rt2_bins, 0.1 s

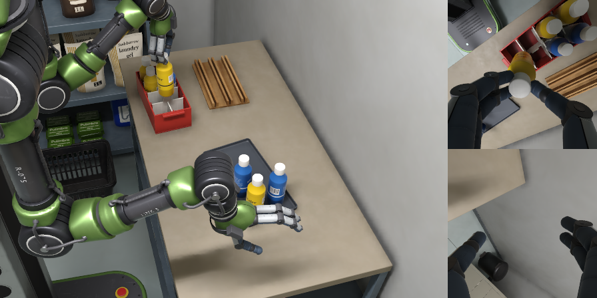R 523 -288 238, 78 -11 -62, 61 -9 79, 100, tips 0 -59 146, 12 58 147, -12 58 147. L 382 370 256, 0 -1 -100, 55 83 -1, 18, tips 0 17 145, 12 -19 146, -12 -18 146. Base. Camera 249 -890 1153, 17 68 -71, 98 -22 3

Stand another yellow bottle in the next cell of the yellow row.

0 128 128 128 128 128 128 53 128 128 128 128 128 128 128 128 128 124 133 124 128 128 128 248 128 128 128 128 128 128 128 128 128 128 128 128
